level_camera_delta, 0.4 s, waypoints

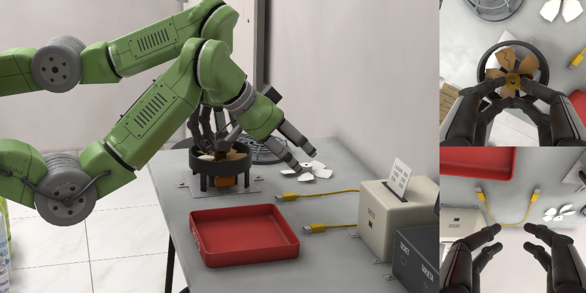R 137 487 1226, 64 73 25, -36 0 93, 36, tips 18 -26 147, 18 26 146, -18 26 146, -18 -26 147. L -12 524 1361, 0 100 0, 71 0 -70, 19, tips 18 18 146, 18 -18 146, -18 -6 143, -18 6 143. Base. Camera 609, 0 36 93, 100 0 0

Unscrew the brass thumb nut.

R500500500500500500501t500500500i500501501m500500500r500500500 L516500496500390500485t500484494i500522491m500510495r500490495 B500500500
